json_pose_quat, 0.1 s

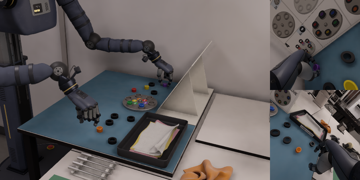R 503 -251 74, 0 0 -100, 100 5 0, 27, tips 15 18 124, 15 76 126, 6 44 74, -10 41 66, -22 39 60. L 615 359 17, 0 9 -100, -100 -5 0, 10, tips 15 -29 124, 15 -64 125, 7 -45 63, -10 -41 57, -21 -40 52. Base. Camera 1059 -1116 670, -35 84 -41, 92 40 2
{"right": {"position": [0.503, -0.251, 0.074], "rotation": [0.001, 0.689, 0.725, -0.002], "gripper": 0.027, "thumb": [0.015, 0.018, 0.124], "index": [0.015, 0.076, 0.126], "middle": [0.006, 0.044, 0.074], "ring": [-0.010, 0.041, 0.066], "little": [-0.022, 0.039, 0.060]}, "left": {"position": [0.615, 0.359, 0.017], "rotation": [0.030, -0.723, 0.690, 0.031], "gripper": 0.010, "thumb": [0.015, -0.029, 0.124], "index": [0.015, -0.064, 0.125], "middle": [0.007, -0.045, 0.063], "ring": [-0.010, -0.041, 0.057], "little": [-0.021, -0.040, 0.052]}, "base": [0.000, 0.000, 0.000]}

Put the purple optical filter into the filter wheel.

{"right": {"gripper": 0.026, "index": [0.015, 0.077, 0.125], "middle": [0.006, 0.043, 0.075], "ring": [-0.010, 0.040, 0.066], "little": [-0.021, 0.039, 0.060]}, "left": {"position": [0.615, 0.358, 0.022], "gripper": 0.000, "thumb": [0.015, -0.039, 0.122], "index": [0.016, -0.055, 0.123], "ring": [-0.010, -0.042, 0.056], "little": [-0.021, -0.041, 0.051]}}
